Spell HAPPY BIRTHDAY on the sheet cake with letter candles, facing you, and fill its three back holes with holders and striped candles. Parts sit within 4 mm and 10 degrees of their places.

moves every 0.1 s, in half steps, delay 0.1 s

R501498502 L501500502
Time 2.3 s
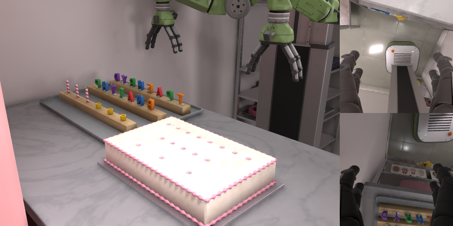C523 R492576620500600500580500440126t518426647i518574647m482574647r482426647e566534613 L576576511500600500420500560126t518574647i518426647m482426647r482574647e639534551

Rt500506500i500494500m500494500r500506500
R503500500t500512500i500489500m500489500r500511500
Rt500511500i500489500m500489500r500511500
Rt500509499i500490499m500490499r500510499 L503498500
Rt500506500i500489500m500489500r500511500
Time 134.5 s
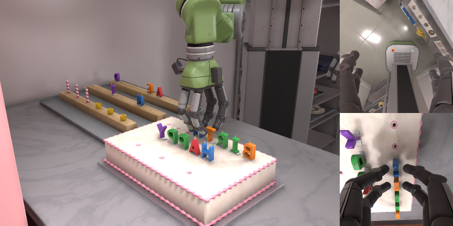C523 R516581432506600494576499565024t518480647i518520647m482519647r482481647e539536506 L624571476500600500400500505126t518574647i518426647m482426647r482574647e654529545

R468470584
R459488604503500500500
R455496609
R455500609
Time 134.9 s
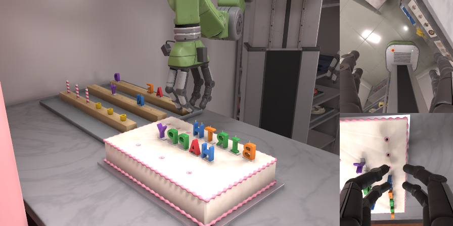C523 R507577451506600494576499565024t518480647i518520647m482519647r482481647e538540519 L624571476500600500400500505126t518574647i518426647m482426647r482574647e654529545

R455500606504498502500
R457500605
R455500606
R455500609504500502500
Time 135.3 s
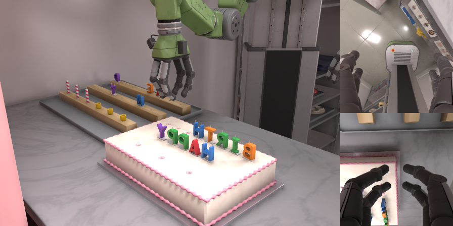C523 R497577473505600495576500565024t518480647i518520647m482519647r482481647e539542533 L624571476500600500400500505126t518574647i518426647m482426647r482574647e654529544

R455500609
R457500608
R455500609
R455502609504500502500
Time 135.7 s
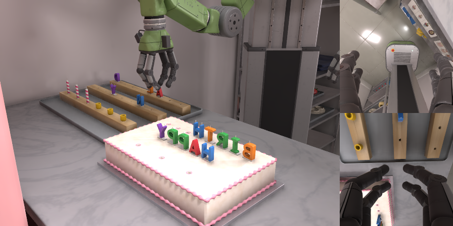C523 R487577496504600496576499565024t518480647i518520647m482519647r482481647e542541543 L624571476500600500400500505126t518574647i518426647m482426647r482574647e654529544

R457502608
R457504608503500503500
R457504608503500503500
R457504608
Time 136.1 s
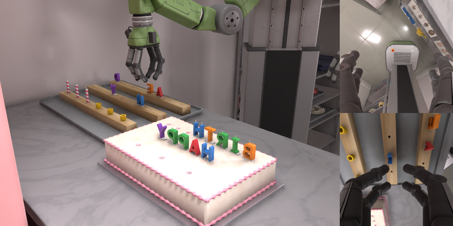C523 R477578518503600496576500565024t518480647i518520647m482519647r482481647e543540548 L624571476500600500400500505126t518574647i518426647m482426647r482574647e654529544

R455506609504500502500
R455508609
R455508609
R455506606503498503500
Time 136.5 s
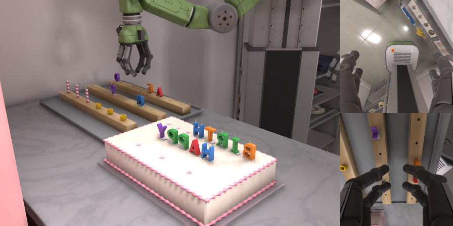C523 R467579540503600497576500565024t518480647i518520647m482519647r482481647e539539552 L624571476500600500400500505126t518574647i518426647m482426647r482574647e654529544

R457506608
R457506608503500503500
R457506608
R457508608503500503500
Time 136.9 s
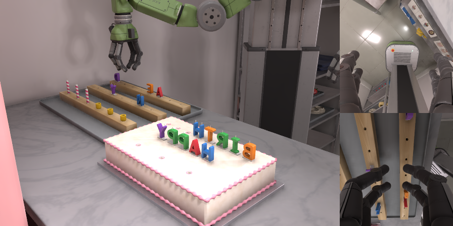C523 R457581562502600498576500565024t518480647i518520647m482519647r482481647e531537557 L624571476500600500400500505126t518574647i518426647m482426647r482574647e654529544

R459512604
R470524579504500502500
R481534549
R493524524503500503500
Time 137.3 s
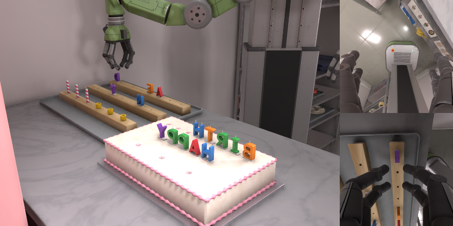C523 R450586579502600499576499565024t518480647i518520647m482519647r482481647e523537562 L624570477500600500400500505126t518574647i518426647m482426647r482574647e654529544

R499508508
hold
Re509470498
hold
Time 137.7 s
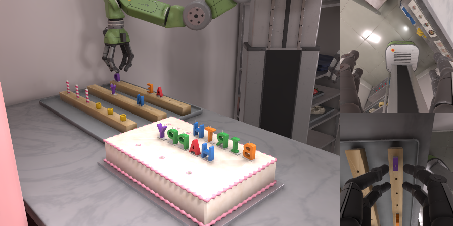C523 R450588580500600500576500565024t518480647i518520647m482519647r482481647e523537563 L624571476500600500400500505126t518574647i518426647m482426647r482574647e654529544

hold
R502518499
R502534499
R503526500
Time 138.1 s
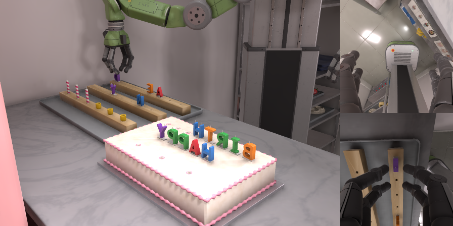C523 R450591580500600500576500565024t518480647i518520647m482519647r482481647e524538562 L624571476500600500400500505126t518574647i518426647m482426647r482574647e654529544

hold
R501498502
hold
Rt500509500i500491500
Rt500510500i500492500
